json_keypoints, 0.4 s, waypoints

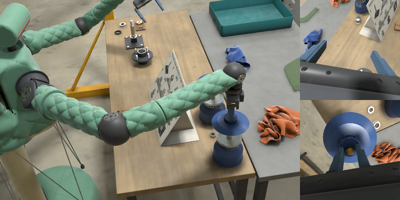R 737 -776 273, 0 0 -100, 58 81 0, 29. L 837 29 351, 19 -72 -66, -95 3 -31, 110. Camera -63 -1667 1388, 33 68 -65, 86 -50 -8
{"right": {"points": [736.3, -776.8, 393.3, 722.4, -796.4, 273.2, 751.0, -756.5, 273.4]}, "left": {"points": [814.3, 115.9, 430.7, 775.4, 31.2, 331.0, 899.1, 27.2, 371.0]}}

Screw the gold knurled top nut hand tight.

{"right": {"points": [737.1, -776.2, 392.8, 728.0, -788.9, 272.8, 746.7, -762.9, 272.9]}, "left": {"points": [814.5, 115.8, 430.3, 775.7, 30.9, 330.8, 899.3, 27.0, 370.9]}}
